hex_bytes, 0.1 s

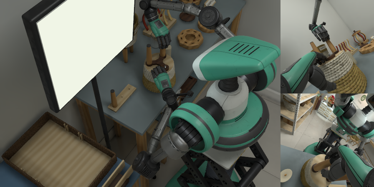R 63 1263 1332, 1 100 -1, 62 -1 -79, 36, tips 15 21 124, 21 72 125, 4 72 125, -12 73 122, -28 75 109. L 54 1391 1205, -17 65 74, 24 76 -61, 78, tips 15 0 124, 21 -93 125, 4 -93 125, -12 -94 121, -28 -95 107. Base. Camera 1506, -3 78 62, 100 4 0

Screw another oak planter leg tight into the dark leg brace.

8007FB7FF8037F57F89F7800800800800800800800800800800800800800800800800800800800800800572800800800800800800800800800800800800800800800800800800
